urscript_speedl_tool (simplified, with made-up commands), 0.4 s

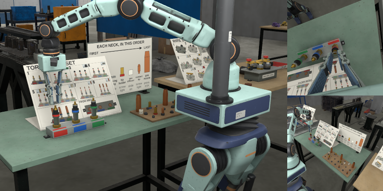R -363 426 1437, 0 100 0, -83 0 -56, 19. Base. Camera 586, 0 28 96, 100 0 0

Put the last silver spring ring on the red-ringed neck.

speedl(in_tool([0.000, 0.000, 0.007, 0.00, 0.00, 0.00]), a=5)
rq_move(255)
set_base([0.000, 0.000, 0.000])
